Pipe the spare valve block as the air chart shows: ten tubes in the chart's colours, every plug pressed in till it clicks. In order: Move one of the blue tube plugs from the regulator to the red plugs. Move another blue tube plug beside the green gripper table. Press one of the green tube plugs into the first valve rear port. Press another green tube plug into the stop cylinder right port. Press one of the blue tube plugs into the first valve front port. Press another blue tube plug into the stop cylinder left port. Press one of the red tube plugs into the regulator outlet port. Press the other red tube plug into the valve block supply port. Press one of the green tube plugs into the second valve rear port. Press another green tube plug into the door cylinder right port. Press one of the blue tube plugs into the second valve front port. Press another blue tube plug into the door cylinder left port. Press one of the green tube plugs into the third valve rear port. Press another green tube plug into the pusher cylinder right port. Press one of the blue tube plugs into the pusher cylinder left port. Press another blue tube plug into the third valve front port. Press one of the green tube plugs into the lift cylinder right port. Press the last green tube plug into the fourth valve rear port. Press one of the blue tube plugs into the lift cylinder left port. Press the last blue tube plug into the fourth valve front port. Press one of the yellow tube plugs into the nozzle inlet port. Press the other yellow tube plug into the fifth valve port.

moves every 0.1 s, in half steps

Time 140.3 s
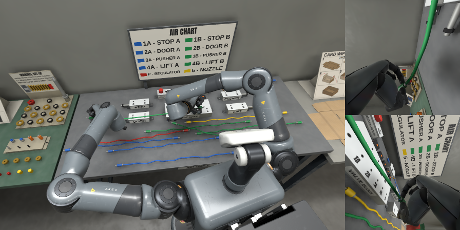C550 R532681413571569512506476597001t516534608i525557610m506545563r486543556e569603373 L387680397417555496523527407002t517468608i525444608m506455563r486457555e419636291

Rt504511495r500500501 Li499510492
hold
hold
hold
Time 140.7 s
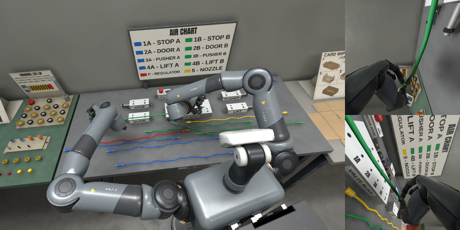C550 R532681413571569512506476597001t517534608i525557610m506545563r486543556e569603373 L387680397417555496523527407002t517468608i525444607m506455563r486457556e419636291

hold
hold
hold
hold
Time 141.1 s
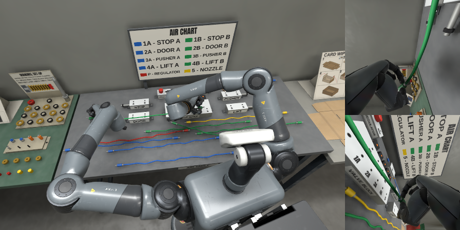C550 R532681413571569512506476597001t517534608i525557610m506545563r486544556e569603373 L387680397417555496523527407002t517468608i525444607m506455563r486457556e419636291

hold
Lt502489495i499510493
hold
hold
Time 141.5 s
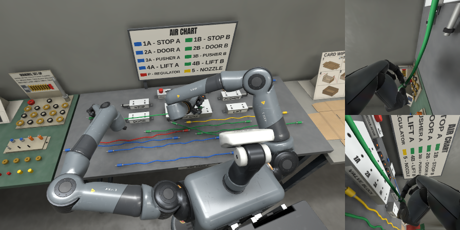C550 R532681413571569512506476597001t517534608i525557610m506545563r486544556e569603373 L387680397417555496523527407002t517468608i525444607m506455563r486457556e419636291

hold
hold
hold
hold
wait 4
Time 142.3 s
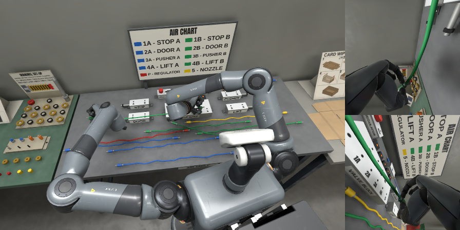C550 R532681413571569512506476597001t517534608i525557610m506545563r486544556e569603373 L387680397417555496523527407002t517468608i525444607m506455563r486457556e419636291

L498500500500500506500
L498500500499500512500
L500500500499500516500
L500500500497500520500i499509494
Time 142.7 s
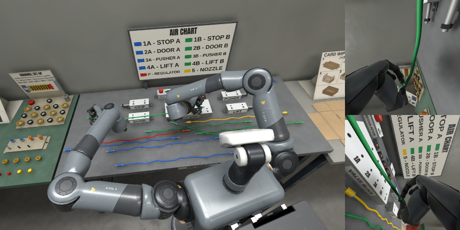C550 R532681413571569512506476597001t517534608i525557610m506545563r486544556e569603373 L387680397412547495520528406002t517468608i525444607m506455563r486457556e419636292

L498500500497500520500
L498500500499500520500
L498502500499500516500e501496512
L498502500499500512500e507480515
